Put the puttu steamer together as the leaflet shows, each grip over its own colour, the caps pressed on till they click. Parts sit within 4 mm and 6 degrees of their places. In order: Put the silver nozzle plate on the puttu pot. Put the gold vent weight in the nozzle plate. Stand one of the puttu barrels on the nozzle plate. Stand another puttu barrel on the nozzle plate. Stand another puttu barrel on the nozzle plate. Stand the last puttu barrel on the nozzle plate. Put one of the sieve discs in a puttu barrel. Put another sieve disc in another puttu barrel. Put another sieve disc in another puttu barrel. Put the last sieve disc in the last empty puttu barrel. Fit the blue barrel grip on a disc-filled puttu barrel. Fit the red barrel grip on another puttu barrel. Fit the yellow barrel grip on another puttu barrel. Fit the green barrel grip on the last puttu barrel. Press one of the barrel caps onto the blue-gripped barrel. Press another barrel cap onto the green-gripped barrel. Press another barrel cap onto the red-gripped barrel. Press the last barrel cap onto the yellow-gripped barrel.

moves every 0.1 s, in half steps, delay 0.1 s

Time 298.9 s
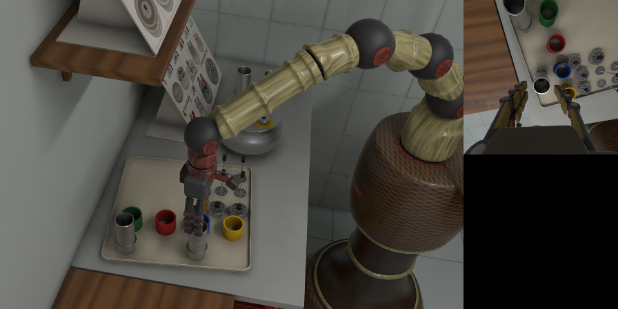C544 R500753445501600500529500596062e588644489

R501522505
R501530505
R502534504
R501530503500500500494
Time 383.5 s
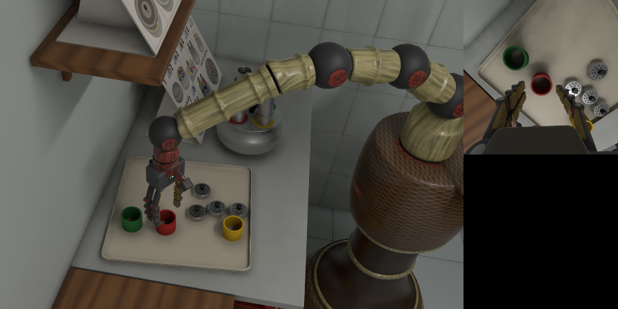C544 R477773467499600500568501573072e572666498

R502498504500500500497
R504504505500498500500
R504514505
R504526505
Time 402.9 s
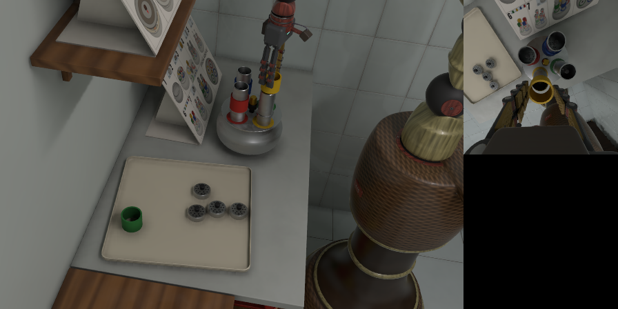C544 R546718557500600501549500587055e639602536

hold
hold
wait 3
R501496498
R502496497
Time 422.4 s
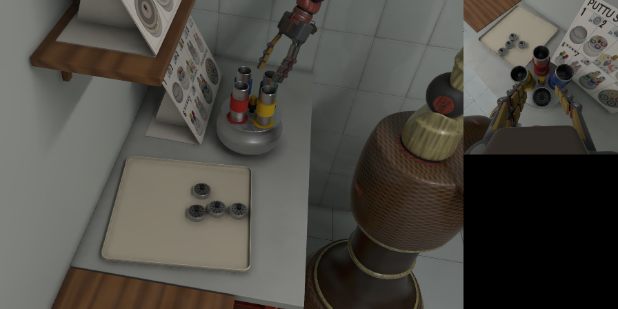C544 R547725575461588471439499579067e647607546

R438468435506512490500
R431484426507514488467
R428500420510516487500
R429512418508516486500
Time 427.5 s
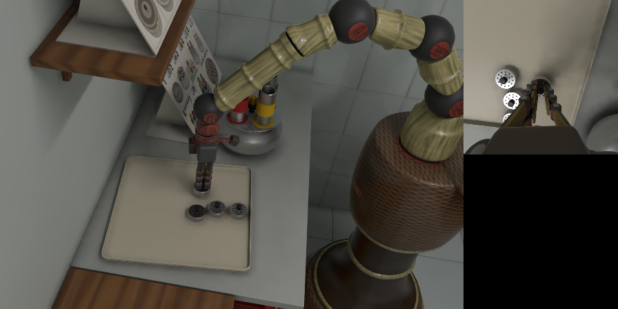C544 R501780504499600500484500599013e584645516

R505442556
R508434571
R510426579499502497500
R510424584
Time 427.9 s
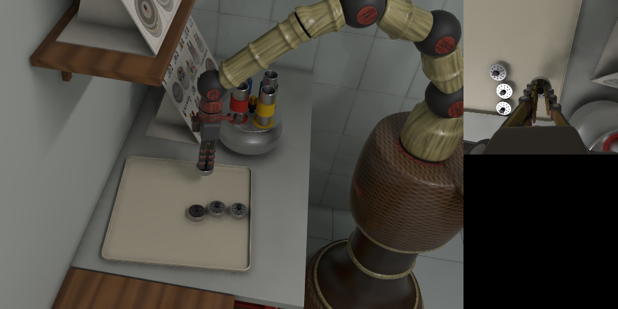C544 R502768516498600500485500599013e589638522

R510422584501502498500
R508422583
R509422581502502501500
R511424582
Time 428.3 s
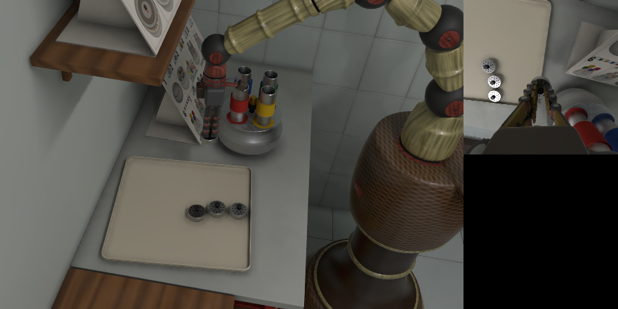C544 R504752534499600500486500599013e595629531

R511422582501502498500
R508422583
R508422583500502500500
R511424582500504500500
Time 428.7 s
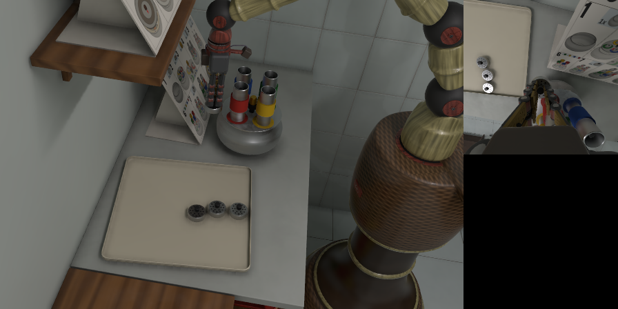C544 R505736551499600500487500599013e601623538

R520426578
R531434575
R545448567
R554462559503502499500
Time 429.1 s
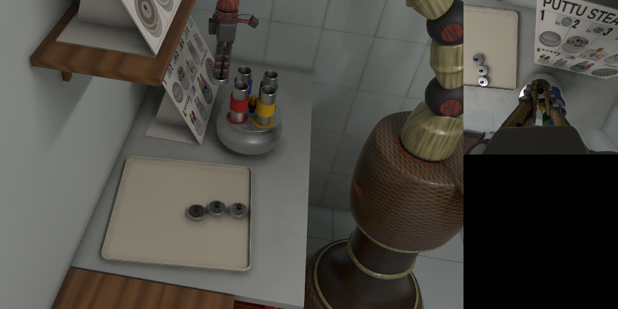C544 R510722568499600500489500599013e607618544

R567474548
R571484541
R563494531
R549500523
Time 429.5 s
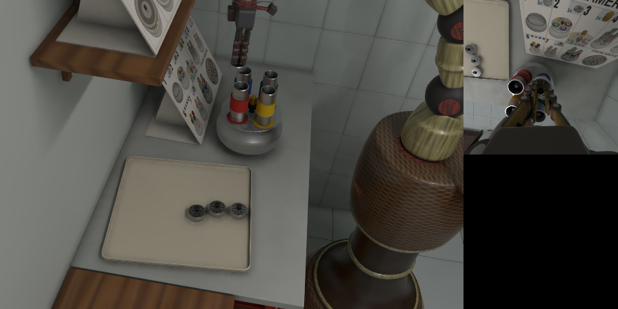C544 R523718579498600501490499599013e617612547

R530510512
R516514504
R504510500
hold
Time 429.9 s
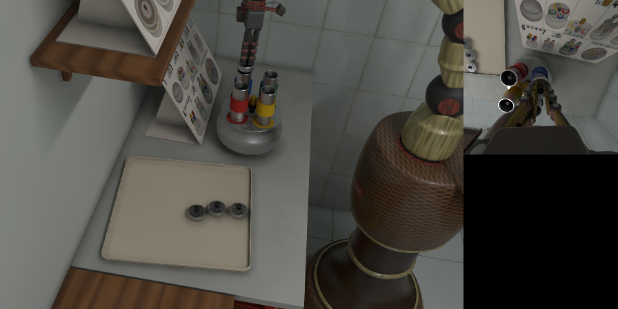C544 R529721582499600501490499599013e621611548

R504496498
hold
hold
hold
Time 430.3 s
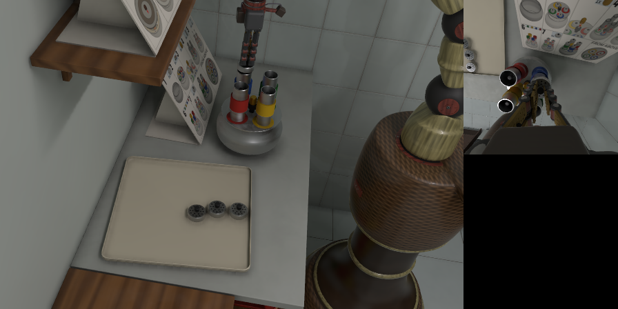C544 R529721582499600501490499599013e621611547

hold
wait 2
R503496495
hold
hold
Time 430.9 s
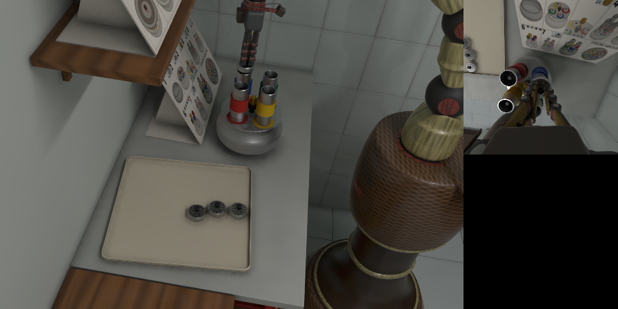C544 R529721582499600501490499599013e621611547

hold
hold
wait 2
R502500497497500501500
R500506496
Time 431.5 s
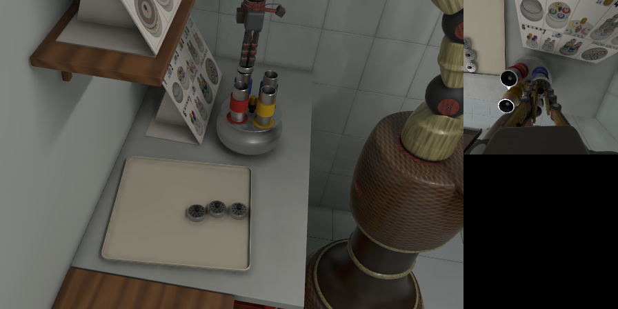C544 R529721581499600501490499599013e621611547

R500512496
R502514497
R504512498
R503510499
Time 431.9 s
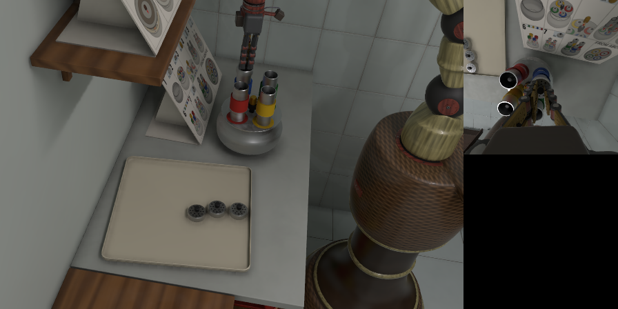C544 R528724581499600499490500599013e620612548

R503506499
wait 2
R504502498
R504506498
R504514498
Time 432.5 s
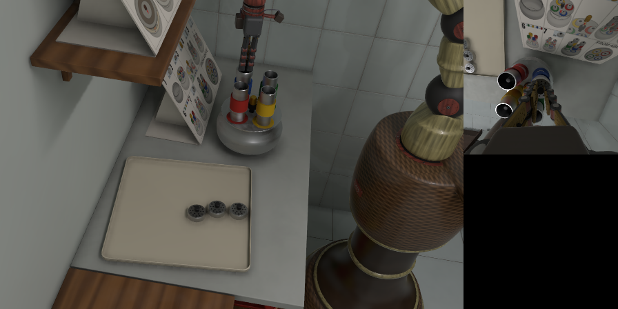C544 R528725581499600500490500599013e619612548

R504522498
R504528498
R504534498
R504536498
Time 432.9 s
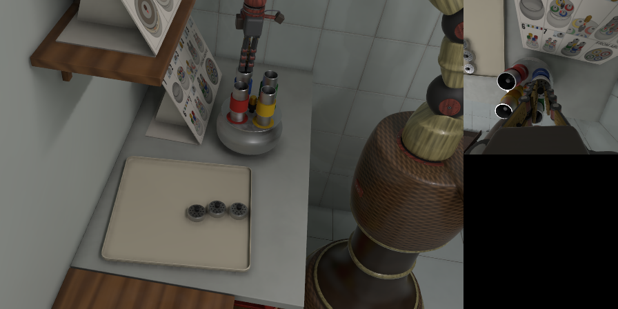C544 R528726581498600500490500599013e619612548

R504538498
hold
hold
hold
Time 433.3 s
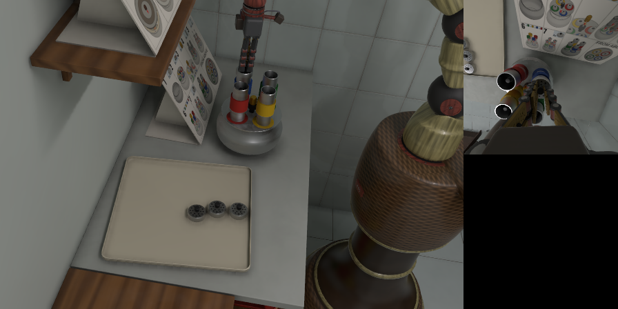C544 R528726581498600500490500599013e618613548

R504532498
R504524498
R504514498
R504504498
R505498499
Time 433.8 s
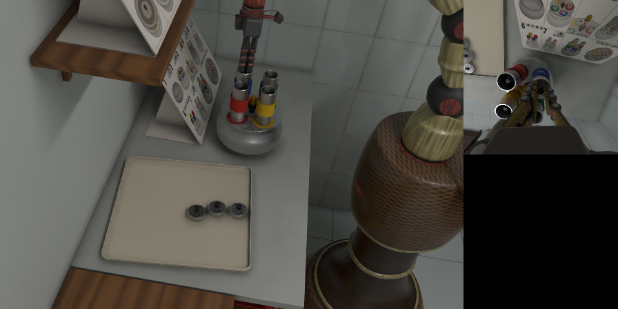C544 R528726581499600500490500599013e618613548

R505492499
hold
hold
hold
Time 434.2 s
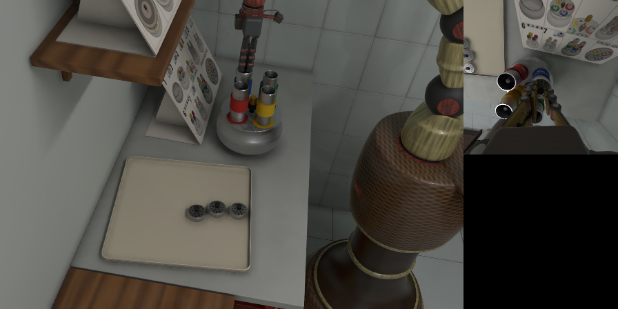C544 R528726581499600500490500599013e619612548

R504496498
R504500498
hold
hold
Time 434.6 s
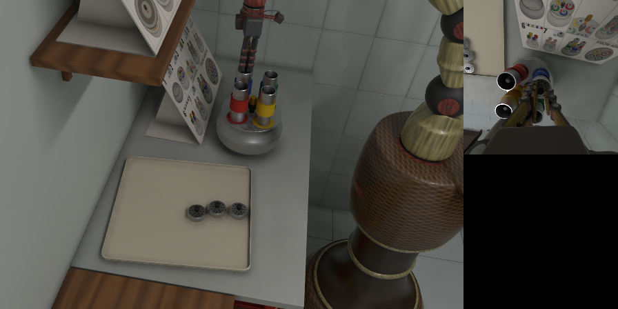C544 R528726581499600500490500599013e619612548

R503498499500500500511
hold
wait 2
R502498497
hold
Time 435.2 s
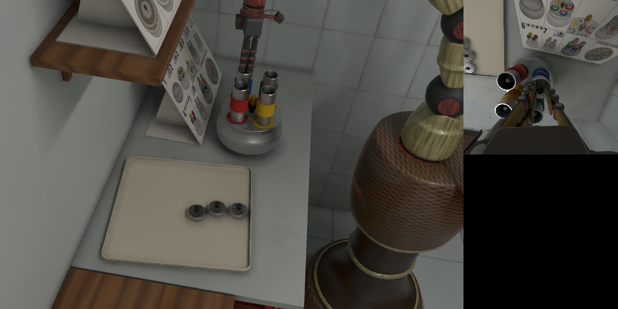C544 R528726581499600500490500599021e619612548

hold
hold
R503486499
R502470497499500502500
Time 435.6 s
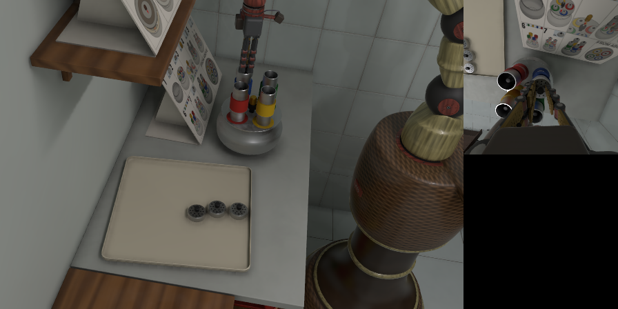C544 R528726581499600500490500599024e619612548

R497454489
R492448477
R485454462
R477470448
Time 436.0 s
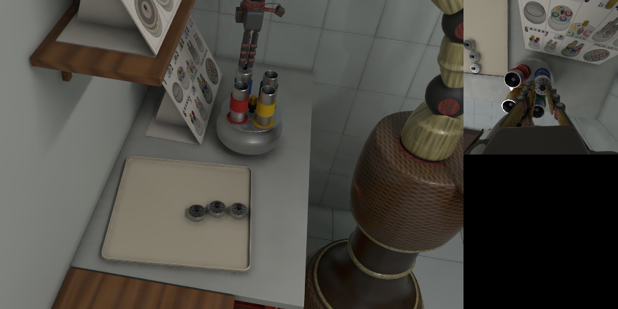C544 R527719579498600499490501599024e621610547

R468490431
R462504421
R467522412
R475536407499500502510
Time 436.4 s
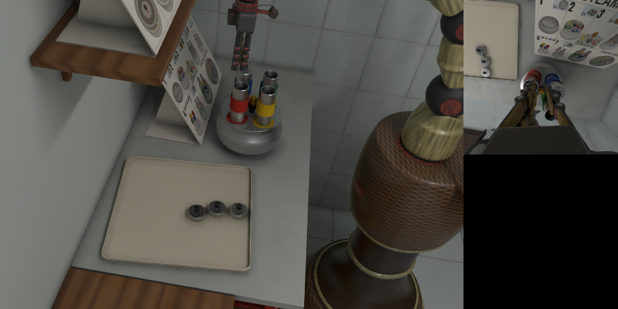C544 R520716565498600500490500599024e618611542

R484546408
R487550410
R491558412500500500500
R492560413
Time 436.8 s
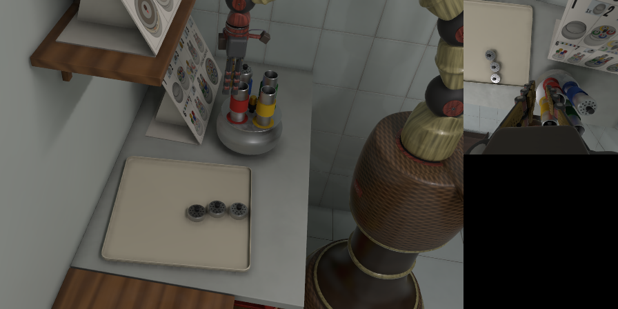C544 R516724548498600500490500599024e613614536

R496562415
R498564418
R500566419497498501500
R500566419
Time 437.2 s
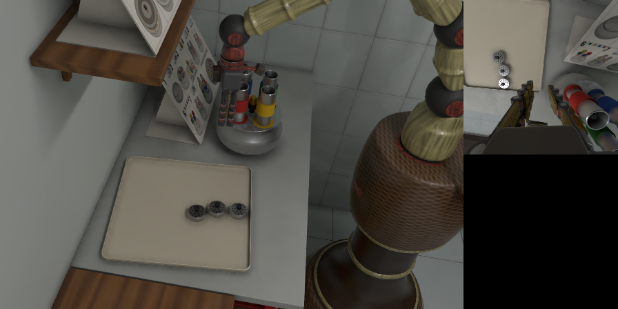C544 R514738530499600500490500599034e607618529

R500566419
R500566419
R500566419
R501566422
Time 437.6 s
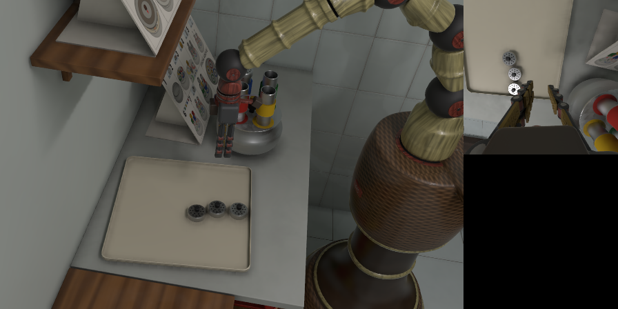C544 R513754510499600500489500599034e601625521

R500562427
R500558431
R500548443
R501538457
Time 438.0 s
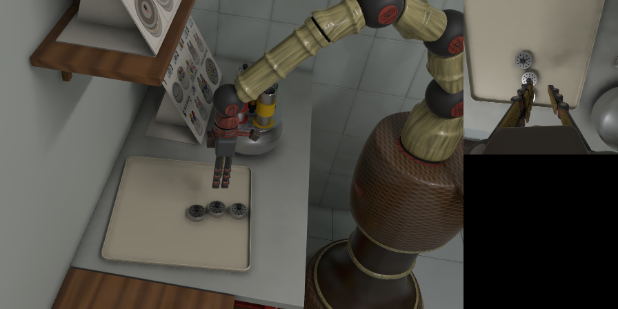C544 R513767495499600500489500599034e595633512

R501526473
R502516485500500500500
R503508495
hold
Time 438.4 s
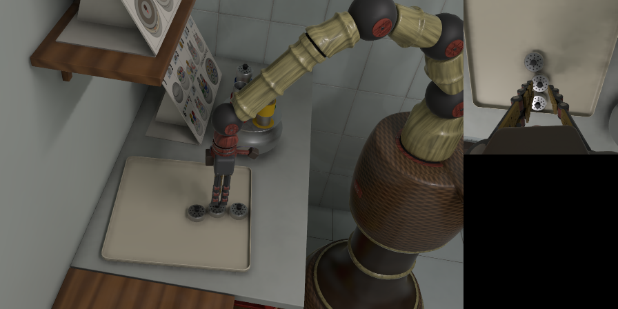C544 R513775486499600500489500599034e592638508

hold
R501496503
hold
hold
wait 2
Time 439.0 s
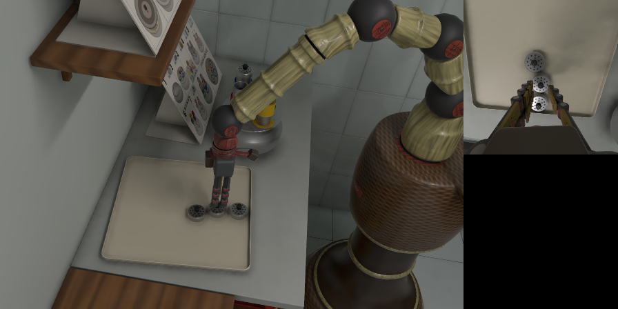C544 R513776486499600500489500599034e592638508

R502496504
R501496505
hold
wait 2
R501506503500500500492
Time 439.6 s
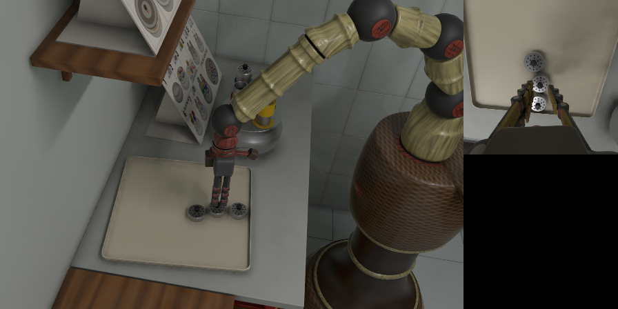C544 R513776486499600500489500599034e592638508

R501516503
R503526502
R502530501
R502526501
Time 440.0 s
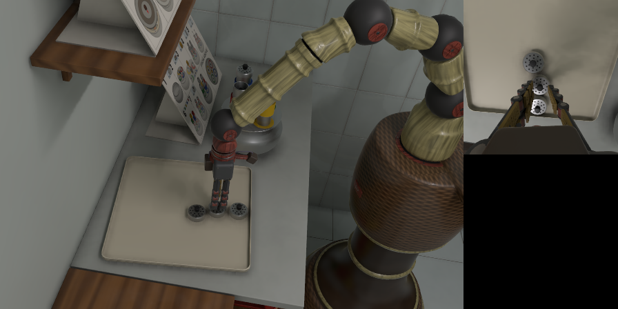C544 R513779486499600500489500599034e590640508

R501516503499498502490
R502506504
R503500502
hold
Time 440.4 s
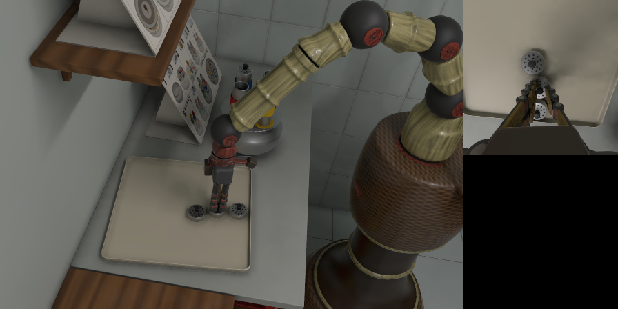C544 R513784486499600500488500599020e589643507

R502496501500500500480
hold
hold
hold
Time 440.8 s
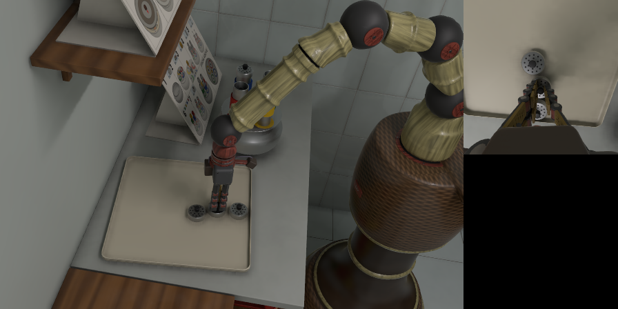C544 R513784486499600500488500599015e589643507

hold
hold
hold
hold
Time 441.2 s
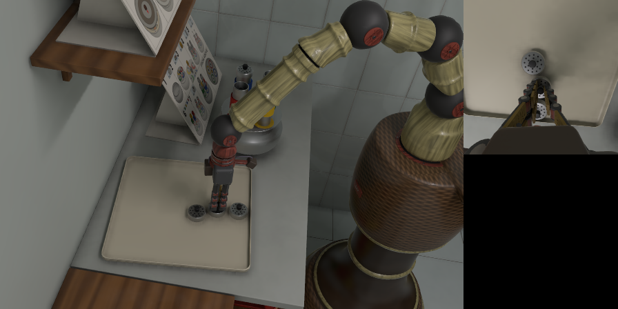C544 R513784486499600500488500599013e589643507

R502484504
R503468506501500498500
R506452517
R512446532
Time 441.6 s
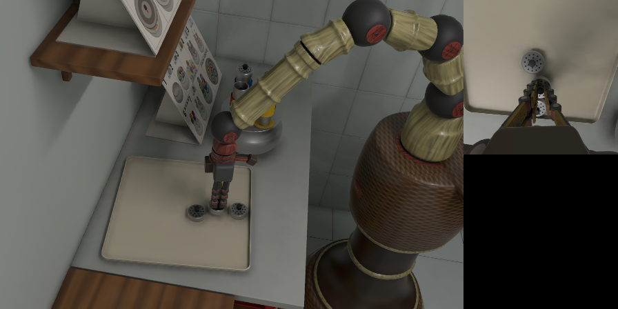C544 R513782487499600500488500599013e590641508

R516436548
R523428561500502500500
R524420567
R527418570
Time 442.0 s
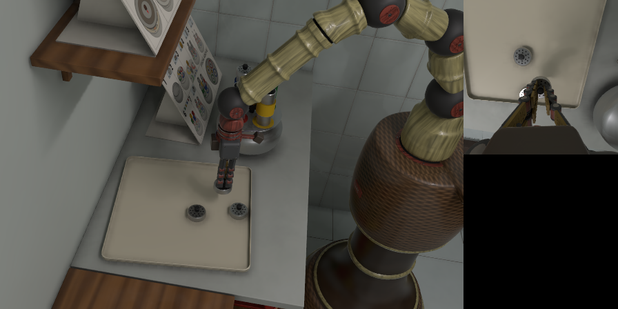C544 R516767497499600500489500599013e596632513

R526420572
R526420572501502498500
R526420572
R526420572501502498500
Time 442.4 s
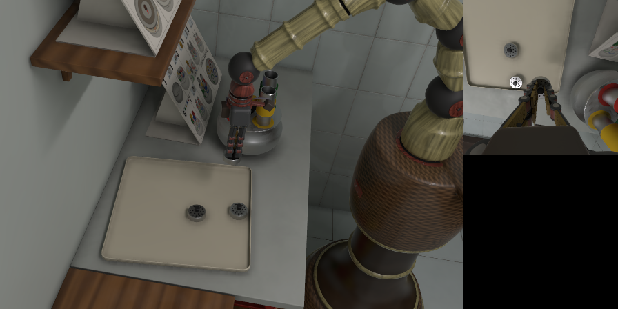C544 R522750512499600500490500599013e607621521

R526420572
R526420572
R526420575501502498500
R530424577
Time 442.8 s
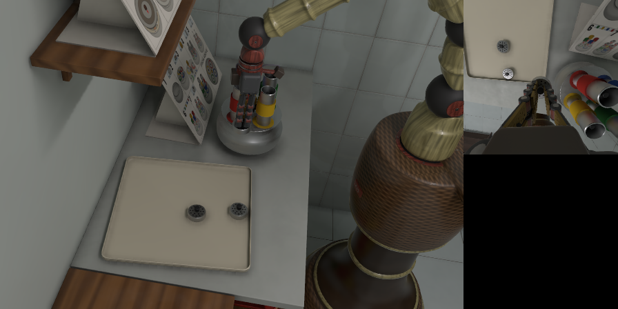C544 R527734527499600500490500600013e618612528

R530430581
R534438586
R539450589501502498500
R541462593
